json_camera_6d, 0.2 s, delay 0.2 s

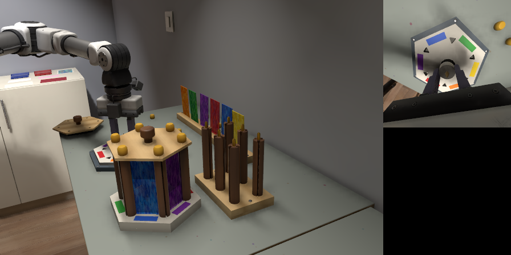R -185 33 897, 4 94 35, 97 4 -23, 35. Base. Camera 388, -5 -93 -35
{"arm": {"position": [-0.185, 0.033, 0.897], "rotation": [0.229, -0.352, 0.908, 0.973, 0.042, -0.229], "gripper": 0.035}, "base": [0.000, 0.000, 0.000]}

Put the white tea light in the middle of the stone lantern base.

{"arm": {"position": [-0.182, 0.038, 0.901], "rotation": [0.229, -0.352, 0.908, 0.972, 0.041, -0.230], "gripper": 0.026}, "base": [0.000, 0.000, 0.000]}
